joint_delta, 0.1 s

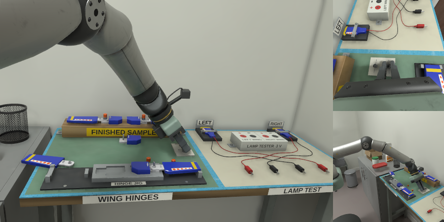R joints 33 68 7 57 -56 44 -90, 651 -476 24, 8 -61 -79, -99 -12 0, 11. Torso joints 514. Base. Camera -27 -258 356, 93 -21 -30, -19 -98 9

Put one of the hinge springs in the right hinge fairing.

R503466506532497507504489
